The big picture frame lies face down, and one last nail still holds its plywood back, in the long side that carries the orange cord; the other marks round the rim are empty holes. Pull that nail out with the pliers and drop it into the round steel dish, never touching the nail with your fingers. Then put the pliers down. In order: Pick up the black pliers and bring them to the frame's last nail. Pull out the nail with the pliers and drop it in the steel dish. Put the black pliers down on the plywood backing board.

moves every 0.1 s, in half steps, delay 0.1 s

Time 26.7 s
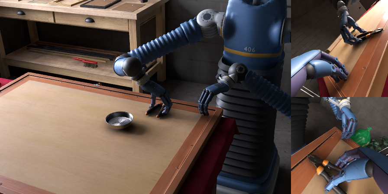C527 R506713629506599515590501456056t515503644i523571642m506576642r489578637e463703741 L558714617465590476575543550000t514459643i525452643m505452643r490454637e698731603

hold
R501498496
R499498494
R498498491
R495498486
R494498484
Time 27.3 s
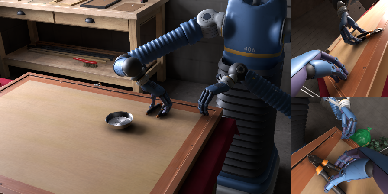C527 R506713628506599515590501456056t517503644i523571642m507576642r490578637e463703740 L558714617465590476575543550000t514459643i525452643m505452643r490454637e698731603

R492498482
R491498479500502500500 Lt501506499
R489498477 Lm499501500
R490498473
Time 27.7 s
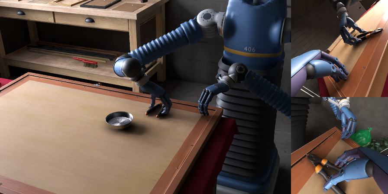C527 R506713627507598516590501457056t521503644i525572642m508576642r491577637e464704738 L558714617465590476575543550000t514459642i525452643m505452643r490454637e698731603

R488498472498504500500
R488498472t495536501m498490497
R492498475
R497498487500502500500
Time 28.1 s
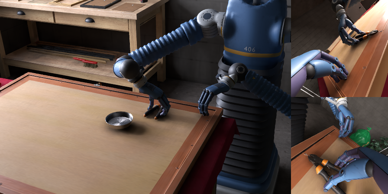C527 R504713623507598516590500456056t518503644i524572642m507576642r490577637e464704735 L558714617465590476575543550000t515458642i525452643m504452644r490454637e699731603

R500498492t500535502
L500512500m501501499
R500498500
R500498498 L499512498
